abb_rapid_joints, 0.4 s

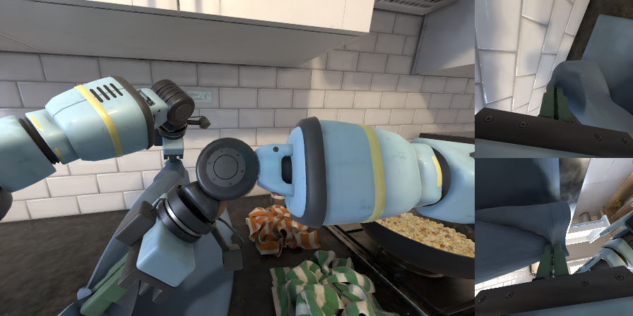R joints 147 12 -93 98 141 -46 144, 383 157 1078, -25 72 -65, -95 -33 0, 4. L joints 148 14 -95 53 71 -87 -33, 743 198 1149, 61 29 -74, -70 -24 -67, 3. Torso joints 335. Base. Head 0 15. Camera 231 -1 1285, 97 0 -26, 0 -100 0
T_ROB_R: MoveAbsJ [146.9,12.5,-93.2,97.7,140.9,-45.6,144.4], vmax, fine, tool0;
T_ROB_R: g_MoveTo 3.8;
T_ROB_L: MoveAbsJ [147.6,14.1,-94.8,52.5,71.1,-86.5,-33.5], vmax, fine, tool0;
T_ROB_L: g_MoveTo 3.4;
Set_torso [335.2];
Set_base [0.0,0.0,0.0];
Set_head [0.0,15.0];

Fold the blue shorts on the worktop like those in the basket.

T_ROB_R: MoveAbsJ [146.2,16.8,-94.4,101.1,139.6,-46.4,144.0], vmax, fine, tool0;
T_ROB_R: g_MoveTo 0.0;
T_ROB_L: MoveAbsJ [144.6,10.4,-96.0,52.6,68.2,-81.8,-28.4], vmax, fine, tool0;
T_ROB_L: g_MoveTo 0.7;
Set_base [0.0,0.1,0.0];
